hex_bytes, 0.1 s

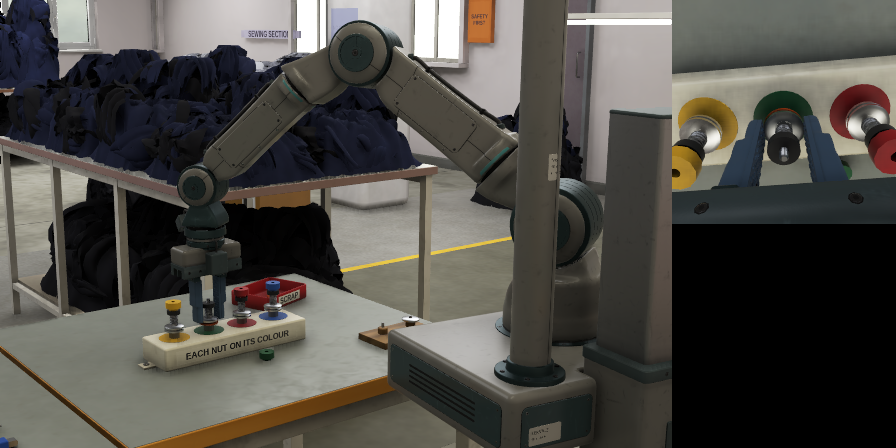R -218 483 1558, 1 100 0, 79 -1 61, 30. Base. Camera 1373, 0 21 98, 100 0 0

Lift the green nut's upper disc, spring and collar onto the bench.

7FF80179C800800800FF7800800800
